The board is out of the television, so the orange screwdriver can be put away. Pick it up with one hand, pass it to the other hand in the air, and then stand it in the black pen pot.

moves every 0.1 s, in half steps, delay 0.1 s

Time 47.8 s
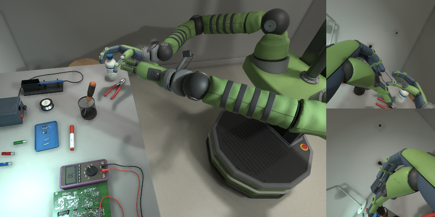C550 R459661443437509423423491563064t515502645i523580644m506581644e563673550 L491636412473556578595526514054t515494646i523424643m506424644e620609339

R503496499
hold
hold
hold
hold
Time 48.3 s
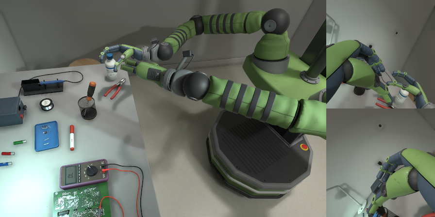C550 R459661443437509423423491563064t515502645i523580644m506581644e563673550 L491636412473556578595526514054t515494646i523424643m506424644e620609339

hold
hold
hold
hold
hold
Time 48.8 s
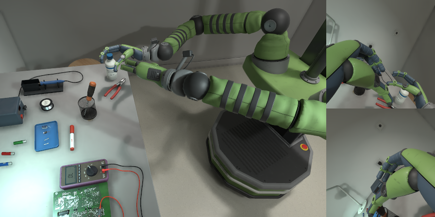C550 R459661443437509423423491563064t515502645i523580644m506581644e563673550 L491636412473556578595526514054t515494646i523424643m506424644e620609339

done
